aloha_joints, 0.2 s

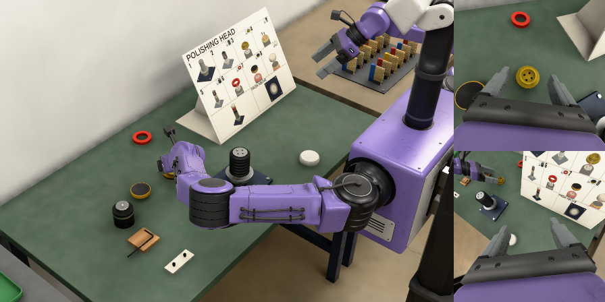R joints 108 95 91 133 83 70 -20, 451 -260 257, 54 46 -71, 64 -77 0, 82. L joints 97 47 61 94 64 25 23, 653 166 51, 61 -40 -68, -54 -84 0, 80. Torso joints 716. Base. Camera -302 1155 1215, 47 -61 -63, -79 -62 1
[1.701, 0.828, 1.068, 1.639, 1.123, 0.438, 0.405, 0.85, 1.886, 1.663, 1.586, 2.325, 1.451, 1.230, -0.349, 0.88, 0.716, 0.000, 0.000, 0.000]

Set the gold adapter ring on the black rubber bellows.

[1.638, 0.759, 1.069, 1.537, 1.176, 0.371, 0.373, 0.85, 1.887, 1.664, 1.587, 2.327, 1.451, 1.230, -0.348, 0.88, 0.716, 0.000, 0.000, 0.000]
